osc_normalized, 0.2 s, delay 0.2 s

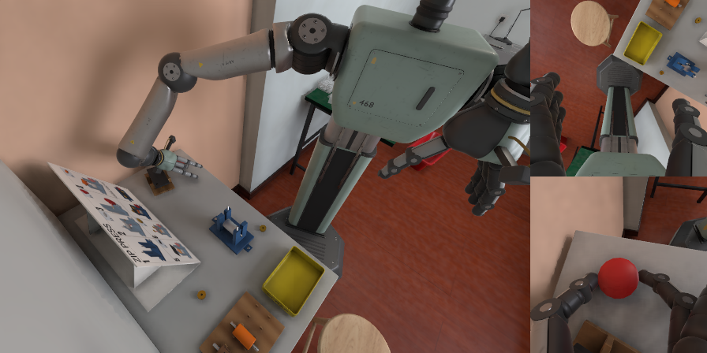R 126 -650 768, -66 10 -75, 15 99 0, 45, tips 0 -32 145, 23 102 129, 0 30 147, -23 102 129. L 409 39 1276, 0 0 -100, 0 -100 0, 126, tips 0 76 145, 23 -74 147, 0 -74 147, -23 -74 147. Base. Camera 746 -195 1560, -65 -9 -75, -28 95 13

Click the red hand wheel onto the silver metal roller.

[0.028, 0.029, 0.103, 0.055, -0.044, 0.030, 0.58, 0.000, 0.039, -0.019, 0.000, -0.020, 0.020, 0.000, -0.047, -0.035, 0.000, -0.035, 0.021, 0.000, 0.000, 0.000, 0.000, 0.000, 0.000, -1.00, 0.000, 0.000, 0.000, 0.000, 0.000, 0.000, 0.000, 0.000, 0.000, 0.000, 0.000, 0.000, 0.000, 0.000, 0.000]
